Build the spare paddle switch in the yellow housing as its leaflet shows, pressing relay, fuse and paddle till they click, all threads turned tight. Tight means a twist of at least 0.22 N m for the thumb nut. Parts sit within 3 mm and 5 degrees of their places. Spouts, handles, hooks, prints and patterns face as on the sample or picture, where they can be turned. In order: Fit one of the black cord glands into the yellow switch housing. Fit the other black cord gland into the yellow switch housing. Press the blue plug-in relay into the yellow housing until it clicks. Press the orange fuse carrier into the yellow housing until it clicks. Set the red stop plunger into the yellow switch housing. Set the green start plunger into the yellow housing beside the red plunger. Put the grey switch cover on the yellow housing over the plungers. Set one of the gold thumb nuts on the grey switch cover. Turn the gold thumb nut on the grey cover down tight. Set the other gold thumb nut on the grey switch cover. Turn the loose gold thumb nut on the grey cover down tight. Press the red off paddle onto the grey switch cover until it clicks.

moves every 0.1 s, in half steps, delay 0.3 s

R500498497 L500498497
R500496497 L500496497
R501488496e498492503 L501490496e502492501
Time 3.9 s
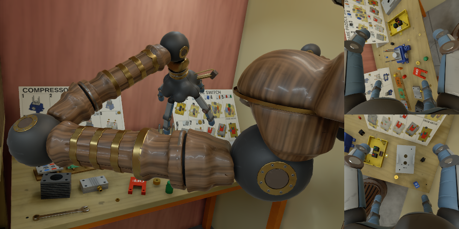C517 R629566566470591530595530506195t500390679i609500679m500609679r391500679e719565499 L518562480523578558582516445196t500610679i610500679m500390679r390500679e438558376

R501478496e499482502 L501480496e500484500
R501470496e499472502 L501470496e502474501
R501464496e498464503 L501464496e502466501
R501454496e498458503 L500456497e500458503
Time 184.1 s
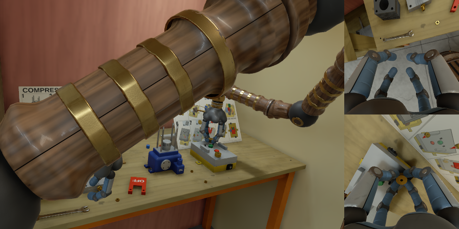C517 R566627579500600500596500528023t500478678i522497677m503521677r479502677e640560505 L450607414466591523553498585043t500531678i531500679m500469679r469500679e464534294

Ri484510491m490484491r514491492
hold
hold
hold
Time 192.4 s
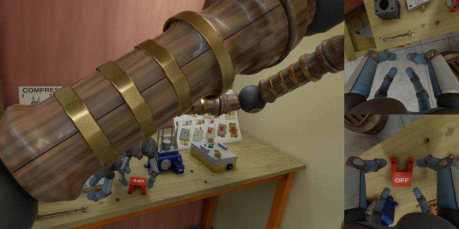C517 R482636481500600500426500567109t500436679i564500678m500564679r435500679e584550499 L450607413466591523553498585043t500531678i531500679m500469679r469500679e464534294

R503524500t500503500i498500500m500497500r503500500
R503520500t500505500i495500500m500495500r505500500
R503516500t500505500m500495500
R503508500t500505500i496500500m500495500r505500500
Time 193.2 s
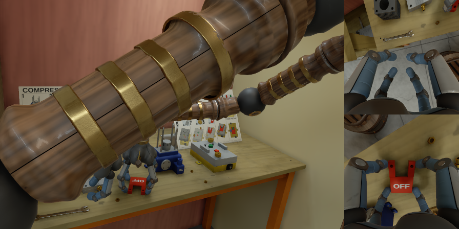C517 R481644482500600500426500567098t500441679i560500678m500559679r440500679e583552496 L450607413466591523553498585043t500531678i531500679m500469679r469500679e464534294

Ri480499495m499480495
Ri481497496m497483496
Rt500511497i487492497m495485496r513505497
Rt500510498i490490498m494487497r509507498
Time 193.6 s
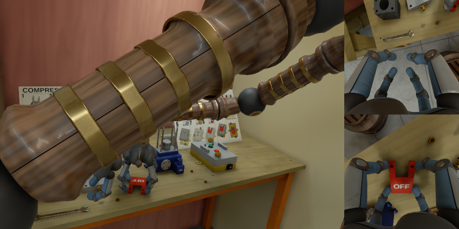C517 R482644482500600500426500567091t500444678i556502678m502555678r444498678e583552496 L450607413467591523553498585043t500531678i531500679m500469679r469500679e464534294

Rt500509498i492490498m494489497r507508498
Rt500508498i493489498m493490498r507508498
Rt500508498m492491498r506508498
R504498501i493489498r506509499
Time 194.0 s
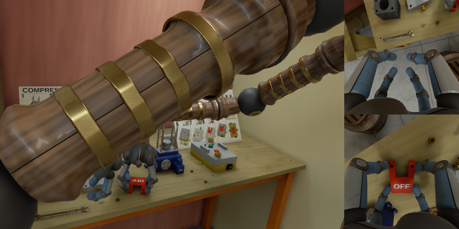C517 R482644482500600500426500567090t500444678i553504678m503554678r447496678e583552496 L450607413467591523553498585043t500531678i531500679m500469679r469500679e464534294

Rt500510497i491488497m492489497r507509498
Rt500511497i490488497m491488497r509509498
hold
Ri489487497m490487496r511510497
R503494500
R506480502500502500500
R514464505500506500500m489487497r511511497e509492516
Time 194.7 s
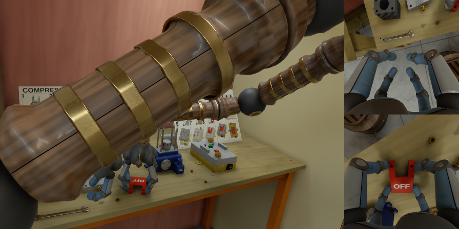C517 R482644482500600500426500567091t500443678i553503678m503554678r447497678e583552496 L450607413467591523553498585043t500531678i531500679m500469679r469500679e464534294

R533448509500522500500e532498525
R556440515500536500500e554510523
R571442521500548503500e572522519
R580448525502554501500m488486496r511512497e578528511
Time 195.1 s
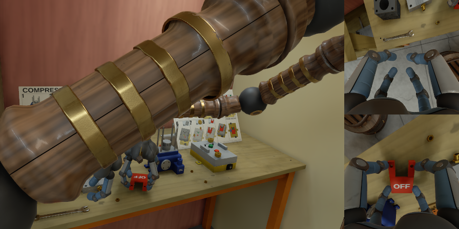C517 R485637483500600500431500573091t500443678i553503678m503554678r447497678e588551499 L450607413467591523553498585043t500531678i531500679m500469679r469500679e464534294

R583458529500556500500e577532502
R580464532500556500500e574532496
R577468532500558500500e571532489
R577472537502558501500e569532482
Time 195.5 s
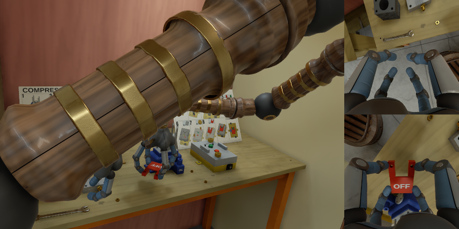C517 R501625488498600501464498593091t500443678i553503678m503554678r447498678e606558502 L450607413467591523553498585043t500531678i531500679m500469679r469500679e464534294

R576476541500556503500e568532477
R575478543500556503500e564532472
R574478544502556504500e560530466
R573480546502556504500e555528463
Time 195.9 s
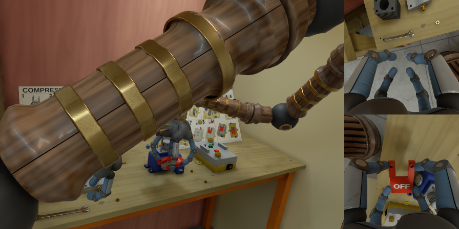C517 R517619496496600502506498600091t500443678i553503678m503554678r447498678e623566498 L450607413467591523553498585043t500531678i531500679m500469679r469500679e464534294

R570484549502556504500e549526461
R568488553502556504500e542524461
R565488558499556504500e534522463
R561490560499556504500e525518468
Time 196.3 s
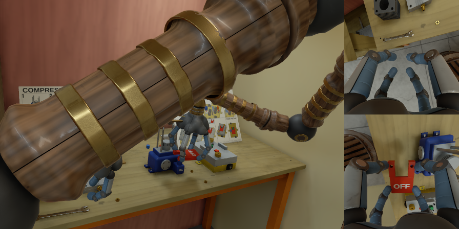C517 R532614506493600506547498588091t500443678i553503678m503554678r447498678e637573489 L450607413467591523553498585043t500531678i531500679m500469679r469500679e464534294

R557492565499556504500e517512475
R555494568498556503500e511508481
R553496571499556502500e502504490
R552498573497556500500
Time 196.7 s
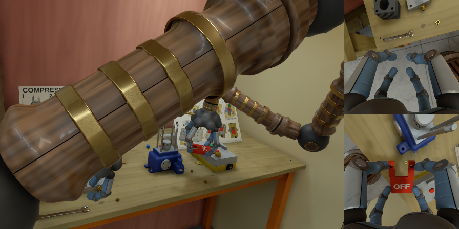C517 R545612519492599508579502561091t500443678i553503678m503554678r447498678e643577481 L450607413467591523553498585043t500531678i531500679m500469679r469500679e464534294

R549502576494556501500e496494512
R547506579493554500500e497488525
R545512583492554497500e493482534
R541518580492552494500e491480538
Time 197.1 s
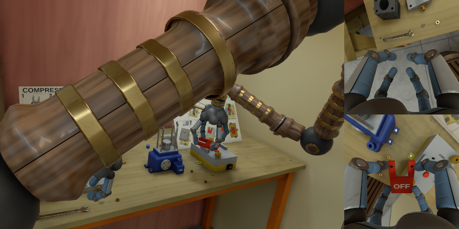C517 R556612536494600507597505522091t500443678i553503678m503554678r447498678e644578479 L450607413466591523553498585043t500531678i531500679m500469679r469500679e464534294

R535528571493544495500e490480535
R529534557495536497500
R519532533497522498500
R511526512500508497500
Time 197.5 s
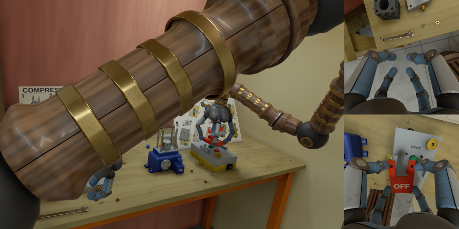C517 R564617553499600502599501483091t500443678i553503678m503554678r447498678e643574487 L450607414466591523553498585043t500531678i531500679m500469679r469500679e464534294

R503514502501502498500
hold
hold
hold
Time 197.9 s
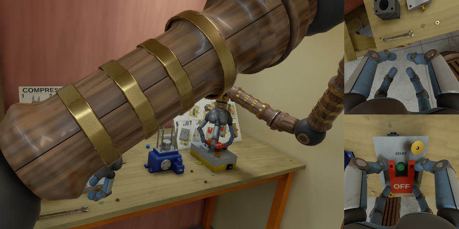C517 R567622558501600499596499473091t500443678i553503678m503554678r447498678e641573488 L450607414466591523553498585043t500531678i531500679m500469679r469500679e464534294

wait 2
R503502500
R501506498
R502508497
R502510497
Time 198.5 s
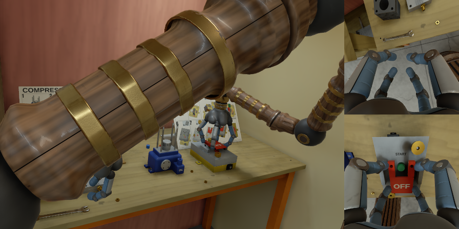C517 R567622558501600500596499473091t500443678i553503678m503554678r447498678e641573488 L450607414466591523553498585043t500531678i531500679m500469679r469500679e464534294

R503510500
R503510500
R503510500
R503510500502500501500
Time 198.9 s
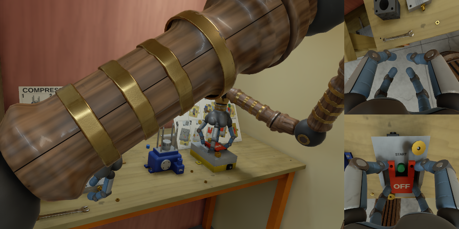C517 R567624557501600500596499473091t500443678i553503678m503554678r447498678e641573487 L450607413466591523553498585043t500531678i531500679m500469679r469500679e464534294

R503506500
R503498500
hold
R503500500
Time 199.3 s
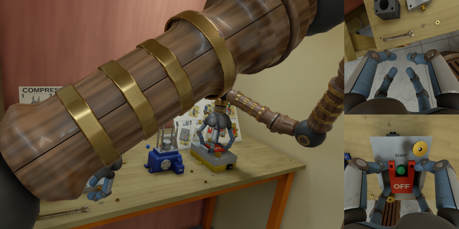C517 R567627558501600500596500473091t500444678i553503677m503554678r447498678e641574486 L450607413466591523553498585043t500531678i531500679m500469679r469500679e464534294

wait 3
Rt501511497i489490497m490486496r511509497
Rt500505499i495496499m496494499r505504499
Rt500499500i500499500m500500501r500501500
Ri501500500m500501500r499500500
Rt500498500i502499500m499502500r498501500
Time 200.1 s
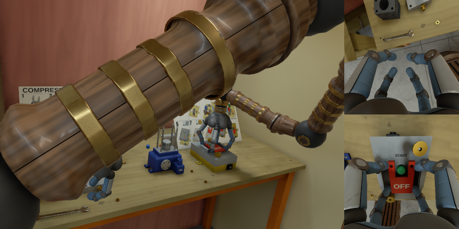C517 R567627557500600500596500473094t500442678i555504678m504556678r446496678e641574486 L450607413466591523553498585043t500531678i531500679m500469679r469500679e464534294

Rt500498500i502499500m499502500r497501500
Rt500497500i504499500m499504500r496501500
Rt500494500i509498501m497508500r491502501
Rt500494500i510497501r490503501
Rt500497501i507497501r494502501
Ri502498500r499501500
R501494498t500501500
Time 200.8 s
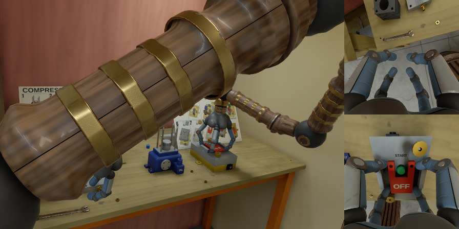C517 R567627558500600500596500473107t500436678i562502678m501562678r438499678e641574486 L450607414466591523553498585043t500531678i531500679m500469679r469500679e464534294

R500488503m499500501r500501500
R499486504500498500500t500506500i494500500m499494501r506501500
R500486503t500511500i489500500m499489500r511500500
R500486503t500512500i488500500m500488500r512500500
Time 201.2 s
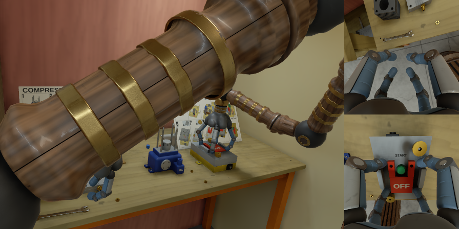C517 R567626558500600501596500473109t500436679i564500678m501564678r436500679e641574486 L450607413466591523553498585043t500531678i531500679m500469679r469500679e464534294

R500486503t500512500i488500500m500488500r512500500
R500490503t500512500i488500500m500488500r512500500
Rt500512500i489500500m500488500r512500500
Rt500512500i489500500m500488500r512500500
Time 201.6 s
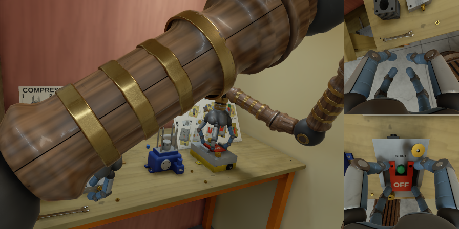C517 R566623559501600501596500474087t500447679i554500679m500554679r446500679e641573488 L450607414466591523553498585043t500531678i531500679m500469679r469500679e464534294

Rt500505500i490500500m500494500r506500500
Rt500504500i495500500m500495500r505500500
Rt500501500i499500500m500499500r501500500
Rt500505498i496500498m500494498r506500498
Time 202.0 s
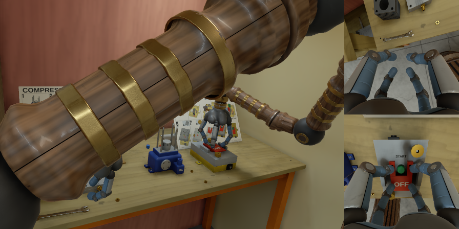C517 R566622559501600500596500474058t500462679i541500679m500540679r460500679e641573489 L450607413466591523553498585043t500531678i531500679m500469679r469500679e464534294

Rt500501500i498500500m500497500r502500500
Rt500504499i494500498m500494498r506500498
R502498497t500507498i489500496m500489496r511500496
Rt500499501i501500501m500501501r499500501
R501500498r496500502
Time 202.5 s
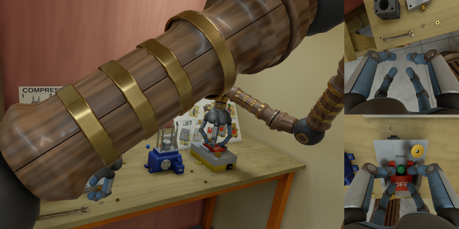C517 R566622559501600500596500474049t500466678i535500678m500535678r465500678e641573489 L450607413466591523553498585043t500531678i531500679m500469679r469500679e464534294

Ri506500503
hold
hold
R503504500
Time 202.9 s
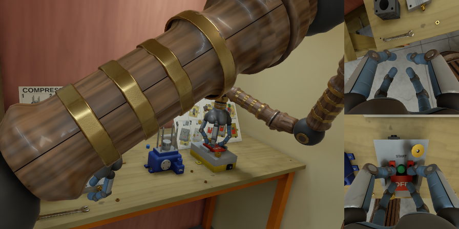C517 R566622559501600500596500473049t500465679i535500679m500534679r466500678e640573488 L450607413466591523553498585043t500531678i531500679m500469679r469500679e464534294

R503508500497498500500
R502510497
R502512497500500500500
R503516495
R503520495m500501500
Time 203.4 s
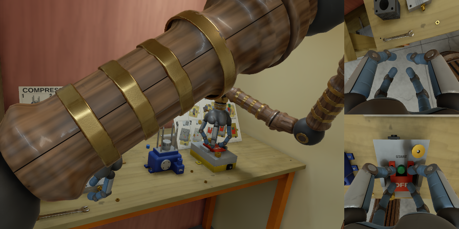C517 R566623559500600499597500474050t500465679i535500679m500535679r465500679e640573489 L450607413466591523553498585043t500531678i531500679m500469679r469500679e464534294

R503524495
R505526493
R506530492i501501500m500501501r499500501
R506534492
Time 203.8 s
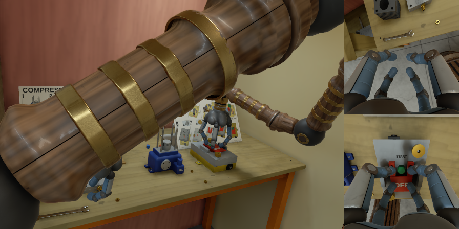C517 R566624559500600501597500474050t500465679i535500679m500535678r466500678e640573488 L450607413466591523553498585043t500531678i531500679m500469679r469500679e464534294

hold
Rt500501500i500501500
Rt500504499i495501499m499496499r504500499
Rt500505498i493501498m500495498r506500498
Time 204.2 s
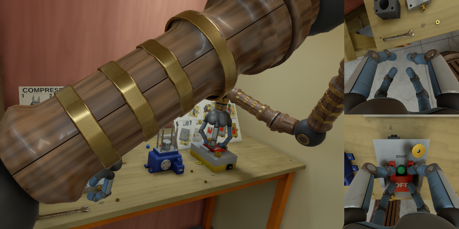C517 R566624559499600501596501474050t500465679i535499678m500534678r466500678e640573487 L450607413466591523553498585043t500531678i531500679m500469679r469500679e464534294

R505530493i494501498
R505512493t500503500i498500500m500498500r502500500e502498504
R507490493t500496501i507500502m500506502r493500502
R510456490506500499500t500488502i516500503m500515503r484500503
R511426484515500506500t500482501i520500502m500520502r480500502
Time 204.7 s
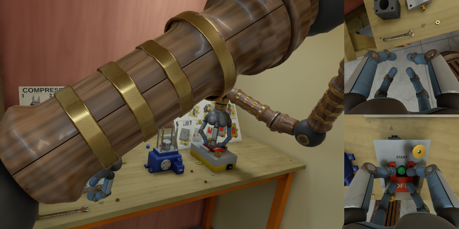C517 R566624559498600501596502474044t500467677i530500676m500530676r470500676e641574487 L450607413467591523553498585043t500531678i531500679m500469679r469500679e464534294

R519420467525498513500t500481501i521500501m500521501r479500501e524528441
R525428454535498517500t500487500e523544401
R524444456533500516500
R519462467525500513500
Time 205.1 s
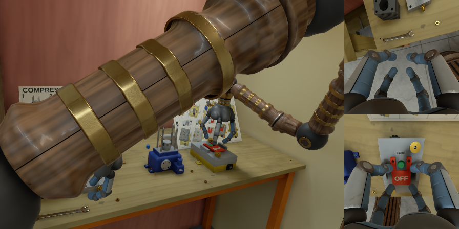C517 R568614557495600508596507474074t500452679i546500679m500546679r454500679e642575484 L450607414466591523553498585043t500531678i531500679m500469679r469500679e464534294

R514476473522500511500
R514478476520500509500
R514474476519502508500
R513472478517502507500
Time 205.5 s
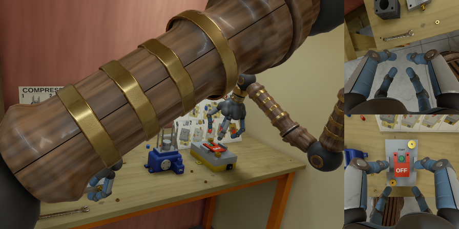C517 R572602548483593532594525479094t500443679i557500679m500557679r443500679e641587455 L450607413466591523553498585043t500531678i531500679m500469679r469500679e464534294

R511476481512500504500
R510484485506500502500
R510492492
Re501500496
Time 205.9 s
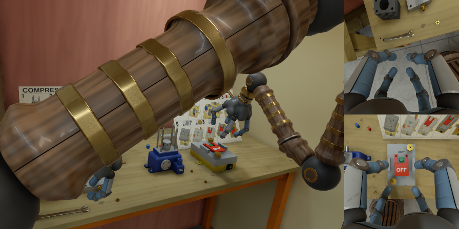C517 R574596544477588543593533482095t500443679i557500679m500557679r443500679e625590433 L450607413467591523553498585043t500531678i531500679m500469679r469500679e464534294

hold
hold
hold
R501500498502500501500
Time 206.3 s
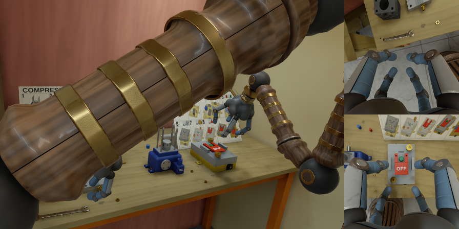C517 R575595543477587544593533482095t500443679i557500679m500557679r443500679e623589431 L450607414466591523553498585043t500531678i531500679m500469679r469500679e464534294

hold
hold
hold
hold
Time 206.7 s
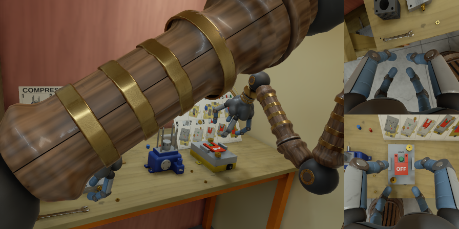C517 R574595543477587544592534482095t500443679i557500679m500557679r443500679e623589430 L450607413466591523553498585043t500531678i531500679m500469679r469500679e464534294

hold
hold
R504498498
hold
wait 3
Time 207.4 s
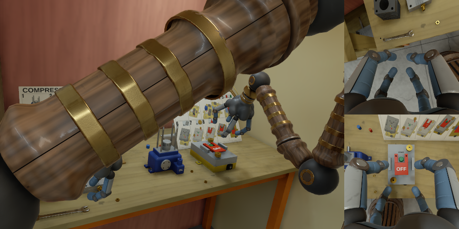C517 R574595543477587544593534482095t500443679i557500679m500557679r443500679e622589430 L450607413467591523553498585043t500531678i531500679m500469679r469500679e464534294

hold
hold
hold
hold
